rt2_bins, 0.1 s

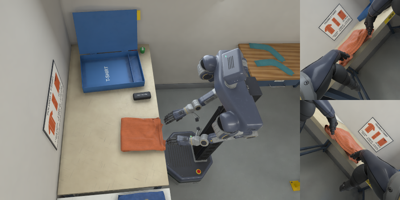R 244 -86 816, 38 2 -92, 88 31 37, 96, tips 15 -12 123, 21 105 125, 4 107 125, -13 107 121, -28 103 103. L 250 94 817, 39 -1 -92, -88 30 -38, 96, tips 15 12 123, 21 -105 125, 4 -107 126, -13 -107 122, -28 -105 102. Base. Camera 670 725 2462, -14 -52 -84, -99 11 10

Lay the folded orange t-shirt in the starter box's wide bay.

0 130 126 132 133 126 126 0 128 128 128 128 128 128 128 128 128 128 128 128 128 128 128 129 132 131 121 124 128 0 128 128 128 128 128 128 128 128 128 128 128 128 128 128 128 128 128 128
